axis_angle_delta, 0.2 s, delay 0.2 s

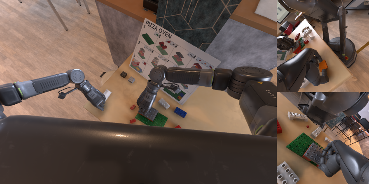R 241 -25 40, -3 2 -100, -91 41 4, 0, tips 18 37 106, 19 57 108, 6 43 74, -10 40 66, -21 39 59. L 248 256 -4, 0 0 -100, 60 80 0, 16, tips 17 -25 106, 17 -67 108, 6 -43 71, -10 -40 62, -21 -39 56. Base. Head 5 66. Camera 55 7 692, 39 3 -92, 9 -100 0

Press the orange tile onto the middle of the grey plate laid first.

right position: 0.0 0.0 0.0; gripper: 0.0; thumb: 0.0 0.0 0.0; index: 0.0 0.0 0.0; middle: 0.0 0.0 0.0; ring: 0.0 0.0 0.0; little: 0.1 0.0 0.0
left position: 0.0 0.0 2.4; gripper: 1.2; thumb: 0.0 -0.2 -0.1; index: 0.0 0.2 -0.1; middle: 0.0 -0.1 -0.4; ring: 0.0 -0.1 -0.3; little: 0.0 -0.1 -0.2
base: 0.0 0.0 0.0
